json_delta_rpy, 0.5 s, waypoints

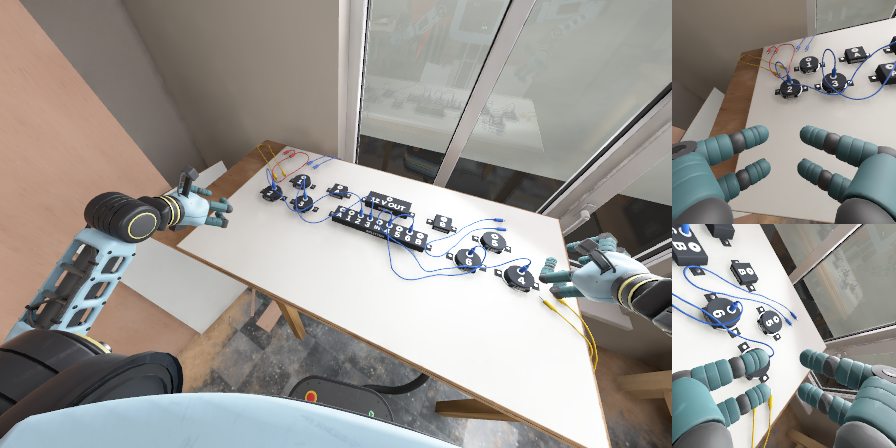R 457 -393 185, 79 0 -62, 48 -62 62, 26, tips 19 -21 109, 19 21 109, -19 21 109, -19 -21 109. L 457 393 184, 78 0 -62, -18 -95 -23, 26, tips 19 21 109, 19 -21 109, -19 -21 109, -19 21 109. Base. Head 12 50. Camera 123 15 589, 62 13 -77, 21 -98 0

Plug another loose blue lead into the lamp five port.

{"right": {"position": {"x": 4.2, "y": 0.3, "z": -2.0}, "rotation": {"roll": 0.0, "pitch": 0.2, "yaw": 0.0}, "thumb": {"thumb_x": 0.0, "thumb_y": 0.0, "thumb_z": -0.1}, "index": {"index_x": 0.0, "index_y": 0.1, "index_z": -0.1}, "middle": {"middle_x": 0.0, "middle_y": -0.4, "middle_z": -0.1}, "ring": {"ring_x": 0.0, "ring_y": -0.7, "ring_z": -0.1}}, "left": {"position": {"x": 4.1, "y": 0.3, "z": -1.9}, "rotation": {"roll": 0.0, "pitch": 0.2, "yaw": 0.0}, "thumb": {"thumb_x": 0.0, "thumb_y": -0.4, "thumb_z": 0.0}, "index": {"index_x": 0.0, "index_y": 0.4, "index_z": -0.1}, "middle": {"middle_x": 0.0, "middle_y": -0.1, "middle_z": -0.1}, "ring": {"ring_x": 0.0, "ring_y": 0.7, "ring_z": -0.1}}, "base": {"forward": 46.7, "left": 11.7, "turn_left": 12.0}}
